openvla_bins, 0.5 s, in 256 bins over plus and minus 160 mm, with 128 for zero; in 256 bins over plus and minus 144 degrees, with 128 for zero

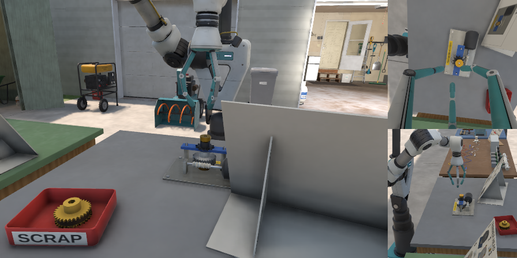R 29 -74 686, -3 95 30, -55 24 -80, 49, tips 0 -31 200, 27 15 200, -27 16 199. Base. Camera 340, 3 -95 -31

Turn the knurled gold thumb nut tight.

125 114 138 128 128 128 72 128 128 128 128 128 128 128 128 128 128 128 128
